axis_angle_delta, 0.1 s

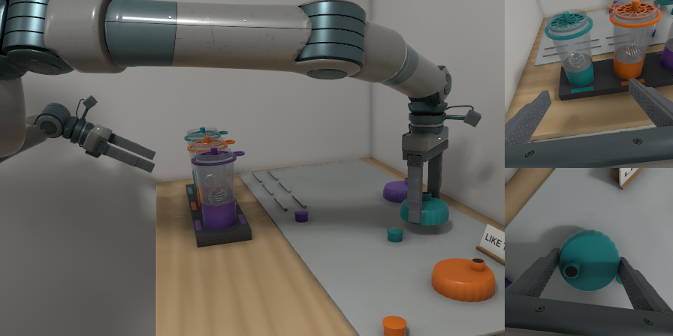R 460 -797 58, 0 0 -100, -94 34 0, 94. L 528 -105 132, 43 -75 -50, -87 -50 0, 128. Base. Camera -540 -792 427, 90 34 -26, 33 -94 -7

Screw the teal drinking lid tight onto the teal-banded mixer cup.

right position: 2.0 6.5 3.0; rotation: 0.02 0.00 1.00 35.4; gripper: 8.4
left position: 0.0 0.0 0.0; rotation: 0.84 -0.43 0.32 0.1
base: 0.0 0.0 0.0
